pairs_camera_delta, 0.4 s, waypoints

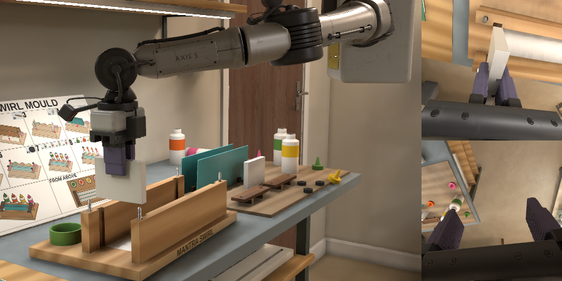R 222 -348 2068, 0 99 16, 56 -14 82, 94. L -161 47 994, 0 99 17, 45 -15 88, 14. Base. Camera 388, 0 -99 -16

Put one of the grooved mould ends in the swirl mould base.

R: position x=+0 y=+0 z=+0 rotation rx=-0.2 ry=-0.1 rz=+0.4 | L: position x=+0 y=+14 z=+3 rotation rx=-0.2 ry=+0.0 rz=+0.0 grip=-6 | base forward=+0 left=+0 turn_left=+0.0
